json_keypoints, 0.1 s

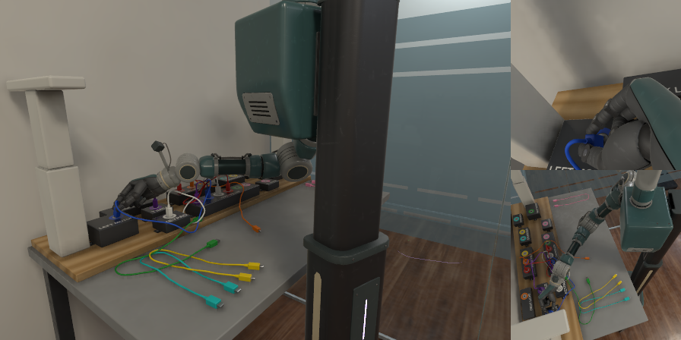R 443 320 102, -24 81 -54, 97 24 -6, 3, tips 17 32 124, 17 56 125, 7 43 68, -10 41 60, -21 40 54. Base. Camera -465 428 402, 83 -51 -23, -53 -85 -1
{"arm": {"points": [470.9, 222.6, 166.3, 431.7, 317.0, 102.5, 453.6, 322.4, 101.0], "thumb": [17.0, 32.0, 124.4], "index": [17.0, 55.6, 124.6], "middle": [6.7, 43.5, 67.9], "ring": [-9.6, 40.6, 59.7], "little": [-20.7, 40.4, 54.2]}, "base": [0.0, 0.0, 0.000]}

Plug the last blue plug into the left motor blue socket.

{"arm": {"points": [470.7, 223.0, 154.9, 432.4, 316.5, 89.4, 451.8, 321.2, 87.9], "thumb": [16.5, 50.0, 118.3], "index": [18.9, 40.6, 118.8], "middle": [6.7, 43.4, 65.9], "ring": [-9.6, 41.0, 57.9], "little": [-20.7, 40.3, 52.5]}, "base": [-0.2, -0.1, 0.000]}
